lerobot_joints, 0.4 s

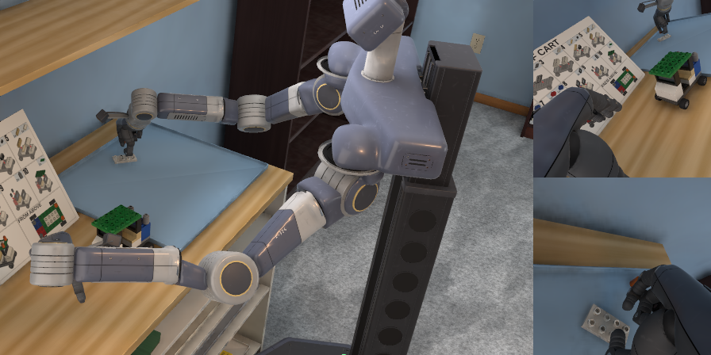R joints 32 58 -61 60 10 -88 79, 633 -352 35, 1 -2 -100, 46 -89 2, 13, tips 18 27 107, 18 67 108, 7 43 74, -10 40 66, -22 39 60. L joints 42 73 -38 33 90 -101 -67, 583 336 170, -11 -34 -94, -50 83 -24, 96, tips 15 12 123, 21 -106 124, 4 -106 125, -13 -107 122, -28 -104 102. Torso joints 488. Base. Camera 258 1388 1098, -1 -85 -53, -99 -5 11
{"right_j1.pos": 32.1, "right_j2.pos": 57.8, "right_j3.pos": -60.8, "right_j4.pos": 60.0, "right_j5.pos": 10.1, "right_j6.pos": -87.5, "right_j7.pos": 78.9, "right_grip.pos": 14, "right_thumb_x.pos": 17.6, "right_thumb_y.pos": 26.8, "right_thumb_z.pos": 106.8, "right_index_x.pos": 17.7, "right_index_y.pos": 66.5, "right_index_z.pos": 107.7, "right_middle_x.pos": 6.5, "right_middle_y.pos": 43.2, "right_middle_z.pos": 74.4, "right_ring_x.pos": -10.1, "right_ring_y.pos": 40.3, "right_ring_z.pos": 66.3, "right_little_x.pos": -21.5, "right_little_y.pos": 39.1, "right_little_z.pos": 60.0, "left_j1.pos": 41.7, "left_j2.pos": 73.3, "left_j3.pos": -37.6, "left_j4.pos": 33.0, "left_j5.pos": 90.3, "left_j6.pos": -101.2, "left_j7.pos": -67.2, "left_grip.pos": 100, "left_thumb_x.pos": 15.1, "left_thumb_y.pos": 12.0, "left_thumb_z.pos": 123.1, "left_index_x.pos": 21.1, "left_index_y.pos": -105.7, "left_index_z.pos": 124.2, "left_middle_x.pos": 4.0, "left_middle_y.pos": -106.2, "left_middle_z.pos": 125.3, "left_ring_x.pos": -12.5, "left_ring_y.pos": -106.9, "left_ring_z.pos": 121.5, "left_little_x.pos": -28.1, "left_little_y.pos": -104.4, "left_little_z.pos": 102.2, "t1.pos": 488.1, "forward.pos": 0.0, "left.pos": 0.0, "turn_left.pos": 0.0}

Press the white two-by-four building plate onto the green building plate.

{"right_j1.pos": 31.6, "right_j2.pos": 55.4, "right_j3.pos": -61.3, "right_j4.pos": 57.8, "right_j5.pos": 8.4, "right_j6.pos": -84.3, "right_j7.pos": 80.3, "right_grip.pos": 14, "right_thumb_x.pos": 17.7, "right_thumb_y.pos": 26.8, "right_thumb_z.pos": 106.8, "right_index_x.pos": 17.7, "right_index_y.pos": 66.7, "right_index_z.pos": 107.7, "right_middle_x.pos": 6.0, "right_middle_y.pos": 43.2, "right_middle_z.pos": 74.2, "right_ring_x.pos": -10.1, "right_ring_y.pos": 40.3, "right_ring_z.pos": 66.5, "right_little_x.pos": -21.2, "right_little_y.pos": 39.1, "right_little_z.pos": 60.2, "left_j1.pos": 41.7, "left_j2.pos": 73.3, "left_j3.pos": -37.6, "left_j4.pos": 33.0, "left_j5.pos": 90.3, "left_j6.pos": -101.2, "left_j7.pos": -67.2, "left_grip.pos": 100, "left_thumb_x.pos": 15.1, "left_thumb_y.pos": 12.0, "left_thumb_z.pos": 123.1, "left_index_x.pos": 21.1, "left_index_y.pos": -105.7, "left_index_z.pos": 124.2, "left_middle_x.pos": 4.0, "left_middle_y.pos": -106.2, "left_middle_z.pos": 125.3, "left_ring_x.pos": -12.5, "left_ring_y.pos": -106.9, "left_ring_z.pos": 121.5, "left_little_x.pos": -28.1, "left_little_y.pos": -104.4, "left_little_z.pos": 102.2, "t1.pos": 488.1, "forward.pos": 0.0, "left.pos": 0.0, "turn_left.pos": 0.0}
